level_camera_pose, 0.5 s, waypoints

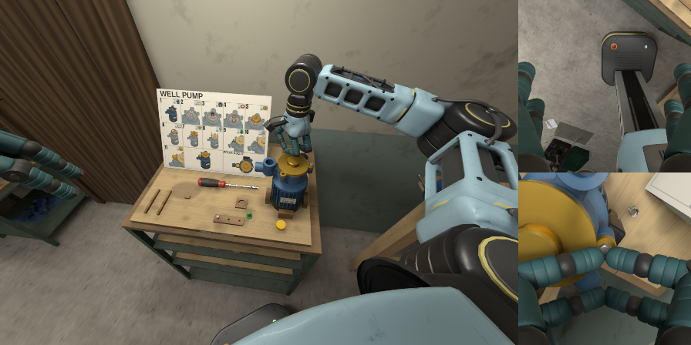R 96 384 422, 0 100 0, -43 0 90, 0, tips 19 -8 109, 19 9 109, -19 5 107, -19 -6 108. L -305 187 123, 0 100 0, 91 0 41, 112, tips 19 66 131, 19 -66 131, -19 -66 131, -19 66 131. Base. Head -24 49. Camera 1392, 0 75 66, 100 0 0
R524596355500600500457500590000t500500500i500500500m500500500r500500500 L424547281500600500591500541112t500500500i500500500m500500500r500500500 B500500500 E500500

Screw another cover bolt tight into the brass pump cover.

R524596353500600500501500600001t500506496i500492494m500493495r500507495 L423547281 B500501500 E501500
